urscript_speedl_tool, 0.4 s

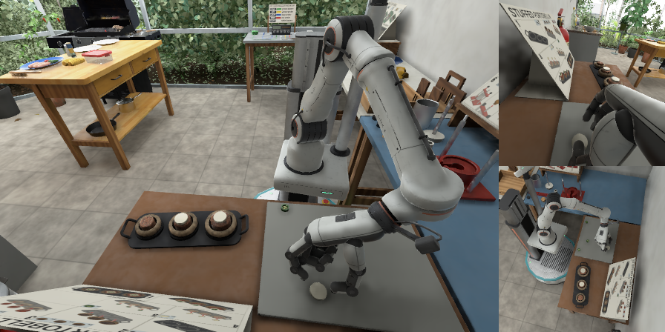R 135 530 234, -20 89 -40, -91 -2 41, 27, tips 23 33 155, 24 100 157, 9 62 106, -14 57 94, -30 56 85. Camera 580, -2 63 78, 100 3 0

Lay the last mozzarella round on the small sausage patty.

speedl(in_tool([-0.021, -0.012, 0.039, 0.02, 0.00, -0.04]), a=5)
rq_move(205)
set_thumb([0.000, 0.000, 0.000])
set_index([0.000, 0.000, 0.000])
set_middle([0.000, 0.000, 0.000])
set_ring([0.000, 0.000, 0.000])
set_little([0.000, 0.000, 0.000])
